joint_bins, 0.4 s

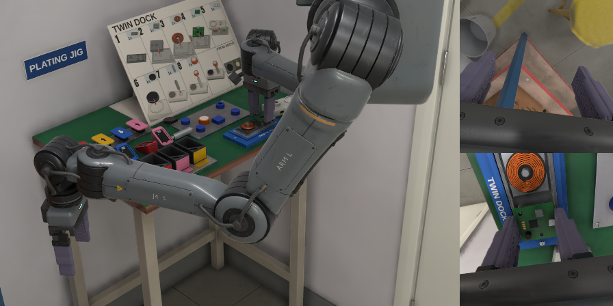R joints -2 5 50 92 48 -97 32, 221 -597 866, 0 0 -100, 77 -64 0, 44. L joints 22 -6 -15 76 2 -98 15, 540 103 919, 0 0 -100, 0 100 0, 94. Torso joints 567. Base. Camera 111 1174 1783, 10 -86 -51, -99 -10 -3

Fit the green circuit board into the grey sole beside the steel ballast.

132 126 132 123 126 134 125 91 128 128 128 128 128 128 128 255 128 128 128 128
